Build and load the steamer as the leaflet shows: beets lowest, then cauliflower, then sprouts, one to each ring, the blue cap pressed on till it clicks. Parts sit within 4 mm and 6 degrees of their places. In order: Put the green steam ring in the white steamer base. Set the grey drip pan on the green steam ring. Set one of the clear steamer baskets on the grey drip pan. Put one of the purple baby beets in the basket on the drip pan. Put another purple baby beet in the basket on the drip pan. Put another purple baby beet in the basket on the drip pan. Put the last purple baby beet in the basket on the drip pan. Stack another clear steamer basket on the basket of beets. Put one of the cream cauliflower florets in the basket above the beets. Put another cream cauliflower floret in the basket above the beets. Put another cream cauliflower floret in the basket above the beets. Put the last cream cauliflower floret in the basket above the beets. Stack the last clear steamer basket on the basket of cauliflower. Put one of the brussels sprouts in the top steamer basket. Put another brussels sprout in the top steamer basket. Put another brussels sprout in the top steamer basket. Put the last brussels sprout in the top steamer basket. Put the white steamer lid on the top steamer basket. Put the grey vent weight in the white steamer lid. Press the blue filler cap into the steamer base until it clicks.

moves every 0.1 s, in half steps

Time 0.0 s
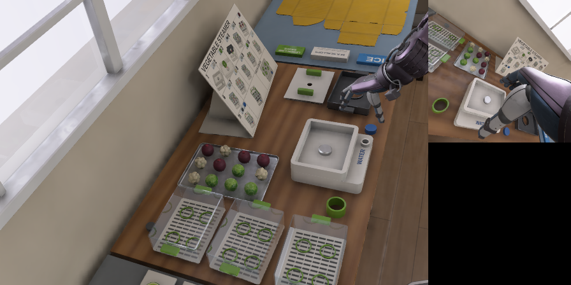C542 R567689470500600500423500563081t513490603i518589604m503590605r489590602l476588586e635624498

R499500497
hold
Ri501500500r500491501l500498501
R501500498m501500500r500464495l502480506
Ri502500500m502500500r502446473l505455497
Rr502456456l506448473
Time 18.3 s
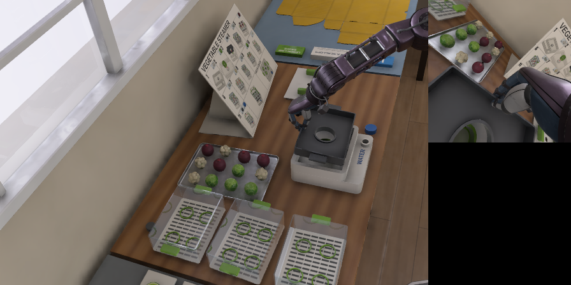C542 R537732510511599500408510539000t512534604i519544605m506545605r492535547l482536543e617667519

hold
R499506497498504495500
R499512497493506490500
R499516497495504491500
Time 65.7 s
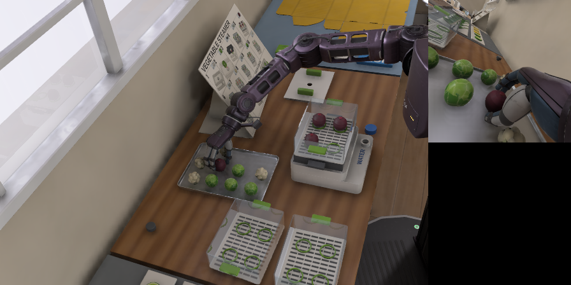C542 R473758504487594468425470442045t513510604i520568605m505568605r492534555l482532550e549704566

Rt500511500m500490500
Rt500505500i500495500m500495500
Rt500504500i500495500m500495500
Rt500501500i500499500m500498500
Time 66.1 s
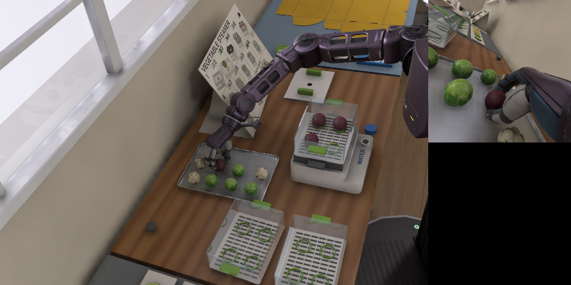C542 R473757504487594468425469442035t513515605i520562606m505562606r492534555l482532550e549704566

Rt500506499i500498500m500496499
Rt501511498i500497499m500495498r500500498l501501498
Rt501513498i500495499m500494498
Rr500500497
Rt500513497i499494499m500493498l501500498
Rr500500498
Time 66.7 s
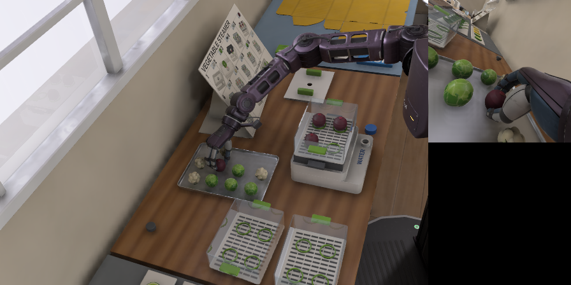C542 R473758504487594468425470442032t513517605i520562605m505561605r492534552l482533548e549704566

Rr500500498l500500498
hold
R503494497t501512498r500500498l500500498
R512472497499496502500
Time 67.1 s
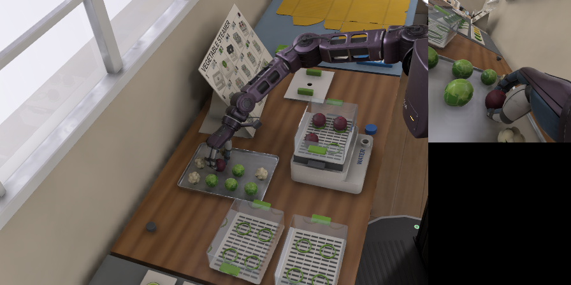C542 R473757504487594468425470442032t512517604i520561605m505561605r492534550l482533546e549703566

R527444494499490502500r500500498l500500498
R547422492500482500500
R564414489500474500500e518444545
R575414487500470500500e520450544
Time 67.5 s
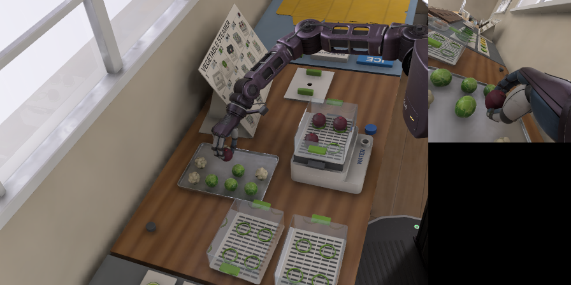C542 R482743503490594466432468433032t513517604i520561605m505561605r492534549l482533544e552694574

R582416483501466498500m500493498r500501499l500501499
R586418483501464498500
R589424482501462498500
R591430481500462500500
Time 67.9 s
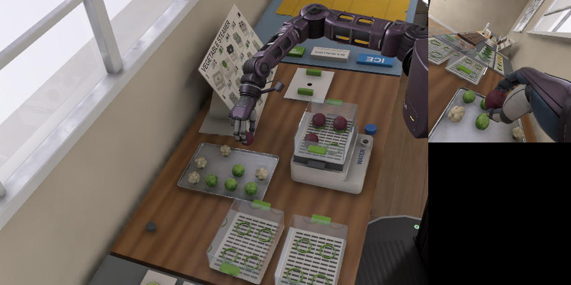C542 R499727500498594465450469419032t513517604i520561605m505561605r492534548l482534543e556687582

R596434481498460499500r499501499l500501500e518480523
R600442481499458497500e514484517
R603450480501456498500e513486515
R607460479501454498500e509494510
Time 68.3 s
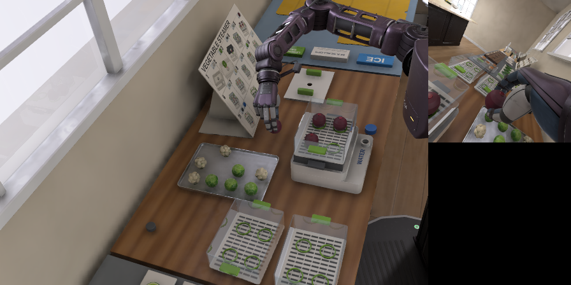C542 R517716497507594466472469409032t513517604i520561605m505561605r491535547l482535543e560683586

R610472478501454498500e503500503
R613488477499452497500e501504503
R613502477499452497500
R603526480500456500500
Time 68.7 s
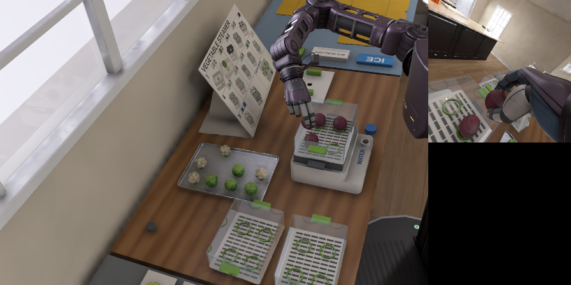C542 R542712493519594471506469405032t513517604i520561605m505561605r491535547l481535543e560683586

R589552480500462500500
R561566485499474497500
R532566492499486497500e493536495
R512544497
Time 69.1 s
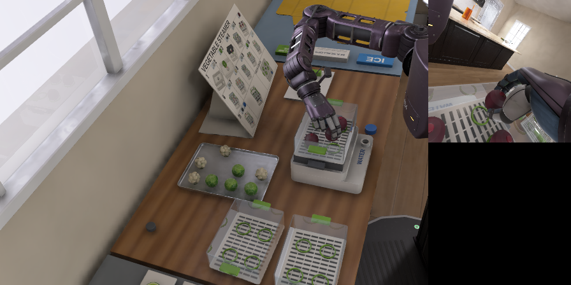C542 R555723491524594475524469408032t513517604i520561605m505561605r491535547l481535543e558691585

R505516498
hold
hold
R501512498
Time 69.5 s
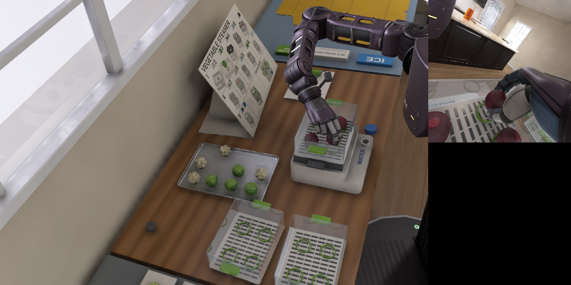C542 R556726491525594475525469408032t513517604i520561605m505561605r491535547l481535543e558692585

R501526498
R501530498
R502524496
R502514496
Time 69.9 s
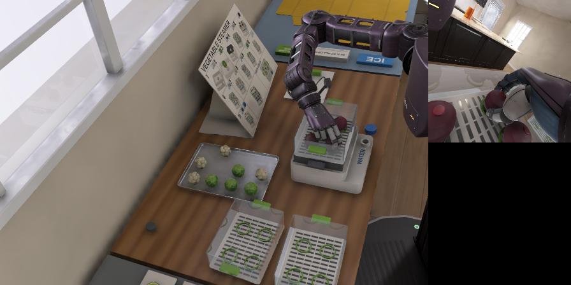C542 R556732491525593475525469408032t513517604i520561605m505561605r491535547l481535543e558695585

Rt502513497r500501500
R503500499
hold
Rt501509498i500496499m500495499
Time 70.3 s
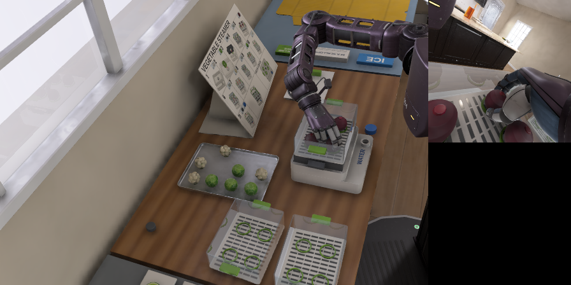C542 R556732491525594475525469408032t513517604i520561605m505561605r491536547l481535543e558695585

Rt500503500i500499500m500498500
Rt500499500i500501500m500501500
R501498498t500497500i500503500m500503500
Rt500495500i500505500m500505500
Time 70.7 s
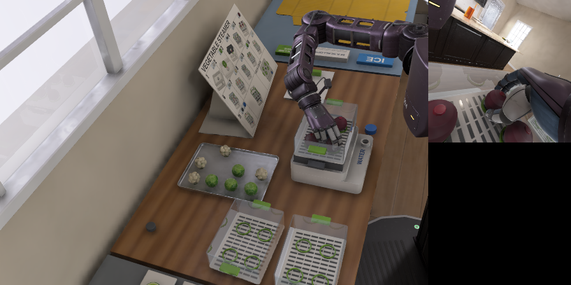C542 R556732491525594475525469408037t513515604i520564605m505564606r491536547l481535543e558695585

Rt500494500i500506500m500506500r500498502l501498502
Rt500496500i500504500r500499502l500499502
Rm500502500r500498506l500498505
R501496498r500499504l500499503
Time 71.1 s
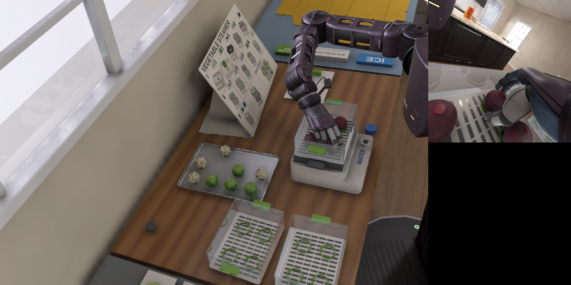C542 R556732491525594475525469408046t513510604i520568605m505569606r491534551l481533546e558695585

R501472498l500500501
R501444498502502501500r500500502l501499502
R490424502504514502500e509442510
R477420507505528502500t499501500r500500502
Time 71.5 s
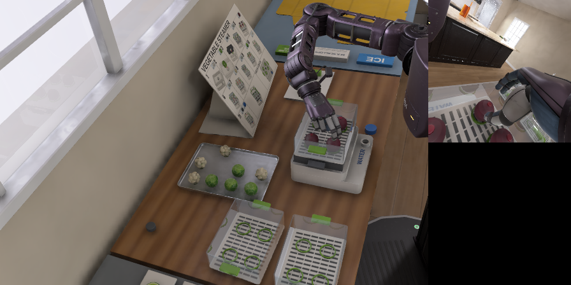C542 R554720492522594475519470406046t513510604i520568605m505568606r491534554l482532549e559689585

R466434513507542505500r500500502l500500501
R458456516509550504500
R455470518510552502500l500501501
R453474517510552502500
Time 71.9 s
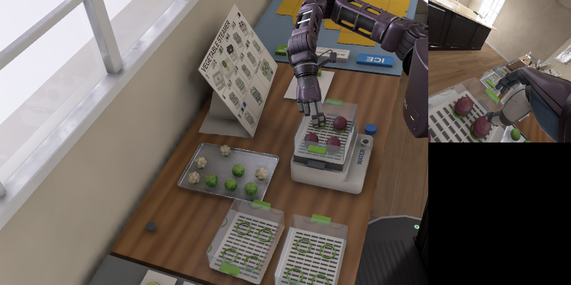C542 R545711495511596475486477404045t512511604i520568605m505568606r491534555l482533550e564676590

R461478514510544502500
R467480510508536501500e516450498
R483488504505522502500
R494496499
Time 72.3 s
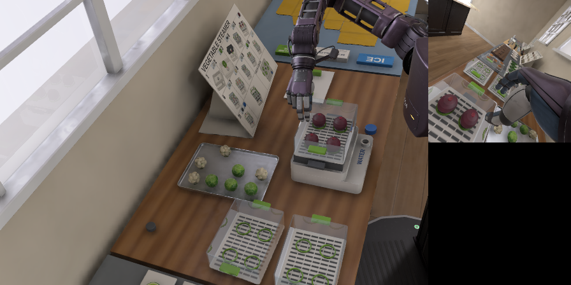C542 R539708497505597478465481408045t512511604i520568605m505568606r491534555l482533550e568667590

R501500498
hold
B500501501
B504508508
